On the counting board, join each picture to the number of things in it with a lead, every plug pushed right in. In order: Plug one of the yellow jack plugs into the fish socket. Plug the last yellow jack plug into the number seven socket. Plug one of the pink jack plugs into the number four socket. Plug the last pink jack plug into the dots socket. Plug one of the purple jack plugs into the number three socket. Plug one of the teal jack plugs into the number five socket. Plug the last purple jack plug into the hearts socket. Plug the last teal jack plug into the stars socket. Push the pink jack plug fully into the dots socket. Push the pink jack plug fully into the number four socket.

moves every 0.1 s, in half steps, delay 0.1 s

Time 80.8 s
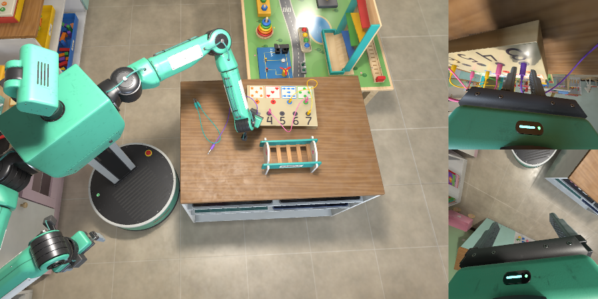C570 R397757264500600500573500568110e321742227 L547857431536571561413500550028e497760466

L445436450482538516500
L443452464472558524500
L437464477469568532500
L429474488473570536500e412480590
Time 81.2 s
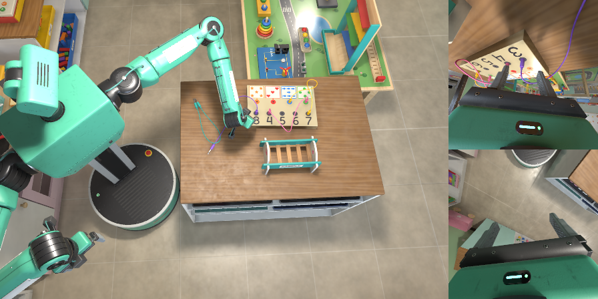C570 R397757263500600500573500568110e321742227 L535845421541584536434500575060e484754482

L426482495478568539500e412486576
L423488501484568542500
L424492505490570543500
L424494511494570544500
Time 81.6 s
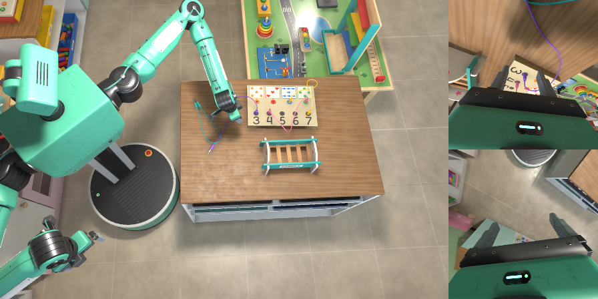C570 R397757264500600500573500568110e321742227 L520841420524597506480499598060e468751495

L423496515499570546500
L424500522506570545500e498492502
L426504526512570544500e513502492
L429508532518568543500
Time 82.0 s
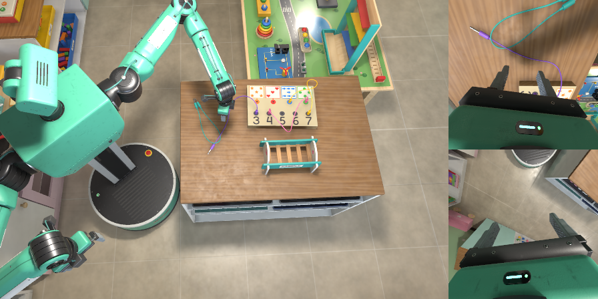C570 R397757264500600500573500568110e321742227 L504841424493600503532500595060e466749496

L432514539525568540500
L437518544527570536500
L441520548532570531500
L446522551536570527500
